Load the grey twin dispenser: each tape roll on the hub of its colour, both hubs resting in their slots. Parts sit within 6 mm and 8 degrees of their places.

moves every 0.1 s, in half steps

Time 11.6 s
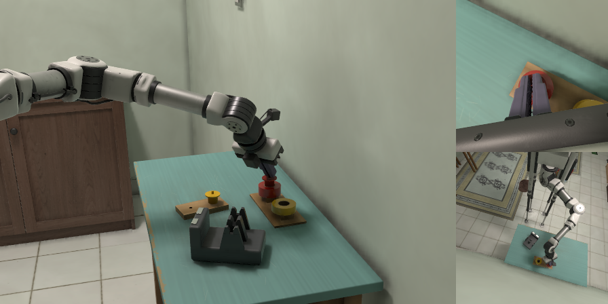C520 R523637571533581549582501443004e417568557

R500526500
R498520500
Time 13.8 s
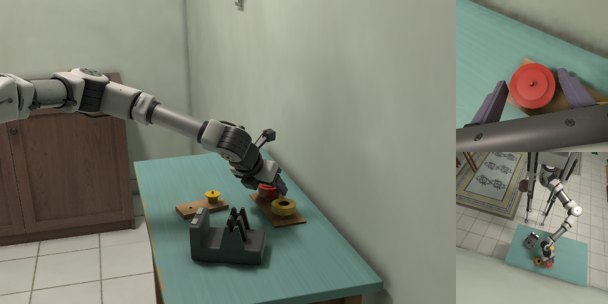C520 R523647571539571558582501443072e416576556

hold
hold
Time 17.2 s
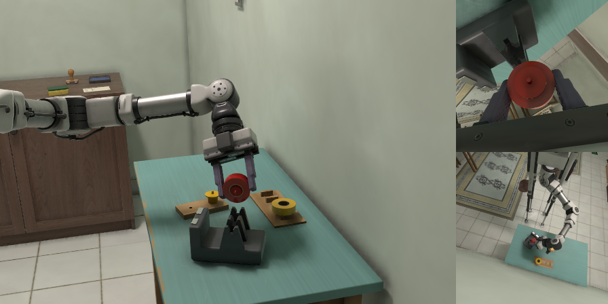C520 R501623509511571430594470484056e405590556

R497520490490500503500
R500512498
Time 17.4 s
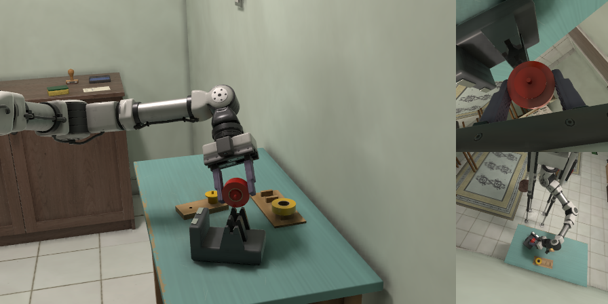C520 R501625508510569428594470484056e405593555

hold
hold
hold
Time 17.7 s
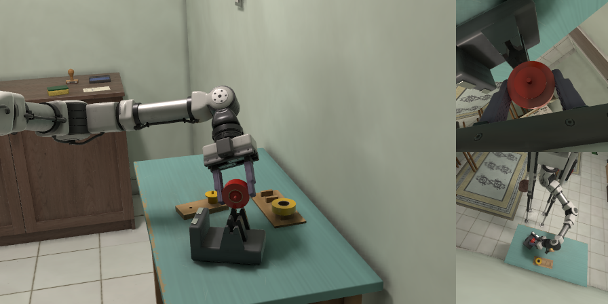C520 R501625508510569428594470484056e405593555

R498516502
R498530504
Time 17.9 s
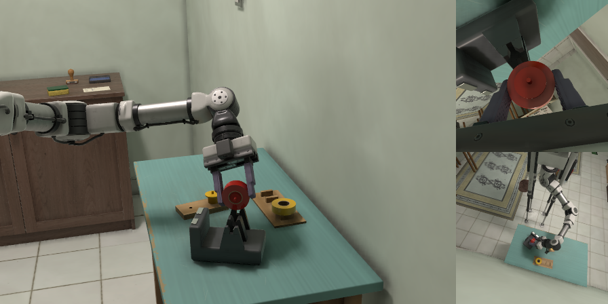C520 R501626508510569429594470484056e405593555

R498534502
R500526498
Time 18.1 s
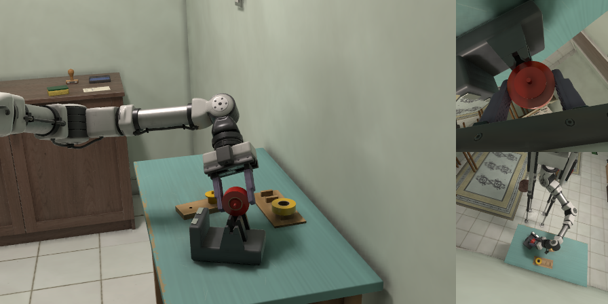C520 R500630508510569428594470484056e404595554

R500526498
R500528502
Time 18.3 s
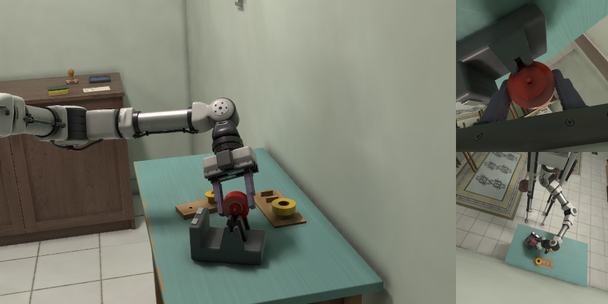C520 R500633508510569428594470484056e404596554

R500530504
R500526502
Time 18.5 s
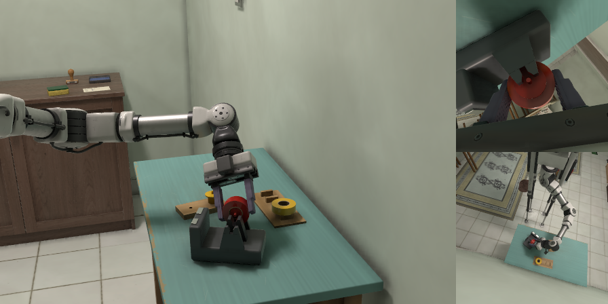C520 R500636509510569428594470484056e404597553

R500522500
R500518500
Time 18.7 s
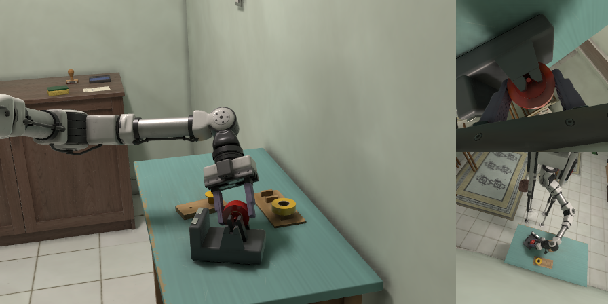C520 R500638509510569428594470484056e404598553

hold
R500504500
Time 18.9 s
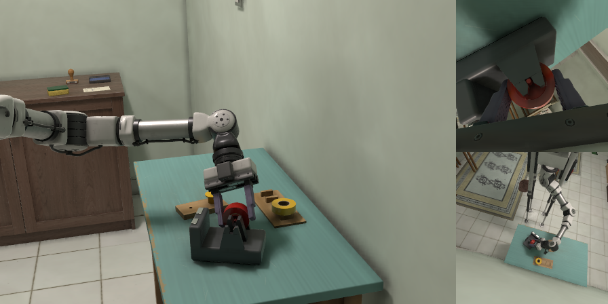C520 R500639509510569428594470484056e404599553

hold
hold
R500500500500500500512
